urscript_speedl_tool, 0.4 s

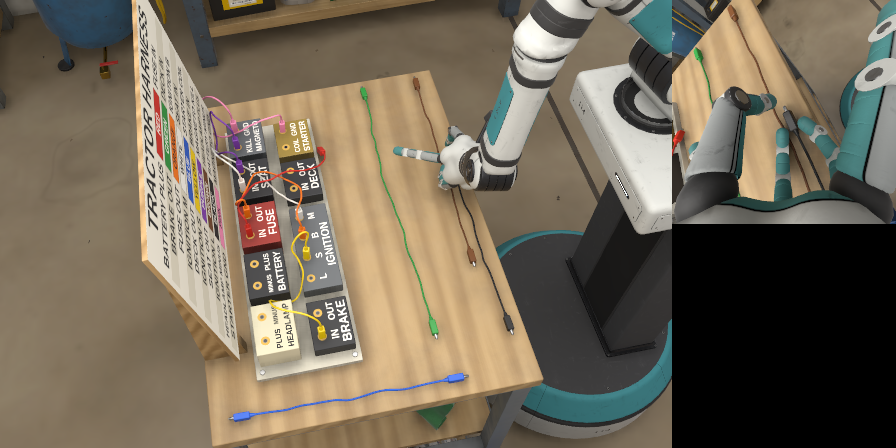R 185 1144 905, -14 71 69, 14 70 -70, 37, tips 0 -28 147, 113 -37 129, 16 21 146, -17 19 145, -112 -36 130. Base. Camera 1171, -4 84 55, 100 5 0

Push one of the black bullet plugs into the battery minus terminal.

speedl(in_tool([-0.001, 0.005, 0.003, 0.00, 0.00, 0.00]), a=5)
rq_move(206)
set_thumb([0.000, 0.015, 0.000])
set_index([0.000, 0.000, 0.000])
set_middle([-0.009, -0.009, 0.000])
set_ring([0.008, -0.008, 0.000])
set_little([0.002, 0.002, 0.002])
set_base([0.000, 0.000, 0.000])
